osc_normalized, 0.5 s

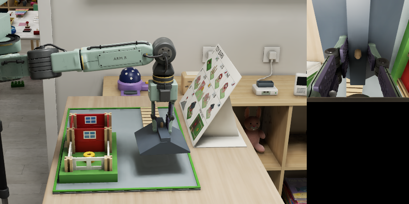R 824 -212 150, 0 0 -100, -96 -27 0, 30. Base. Camera 971 -1671 815, -11 92 -37, 99 13 2

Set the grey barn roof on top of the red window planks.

[-0.339, 0.091, 0.269, 0.001, -0.002, 0.528, 1.00, 0.000, 0.000, 0.000]
